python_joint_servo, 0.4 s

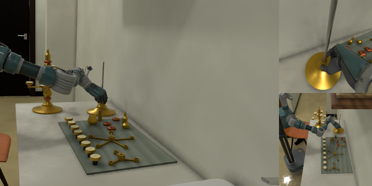R joints 63 41 -70 82 24 -84 130, 699 -268 68, 49 11 -86, 20 -98 0, 13, tips 14 26 124, 16 63 125, 6 45 63, -10 43 56, -22 42 51. Torso joints 630. Base. Camera -601 -1403 495, 81 55 -20, 57 -82 7
arm.servo_j([1.105, 0.708, -1.230, 1.439, 0.414, -1.465, 2.276])
arm.gripper.move(0.013)
arm.move_thumb(0.014, 0.026, 0.124)
arm.move_index(0.016, 0.063, 0.125)
arm.move_middle(0.006, 0.045, 0.063)
arm.move_ring(-0.010, 0.043, 0.056)
arm.move_little(-0.022, 0.042, 0.051)
torso.move(0.630)
base.move(0.000, 0.000, 0.000)

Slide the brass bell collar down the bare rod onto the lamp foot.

arm.servo_j([1.095, 0.703, -1.231, 1.428, 0.405, -1.455, 2.281])
arm.gripper.move(0.000)
arm.move_thumb(0.015, 0.026, 0.124)
arm.move_index(0.017, 0.064, 0.125)
arm.move_little(-0.021, 0.041, 0.051)
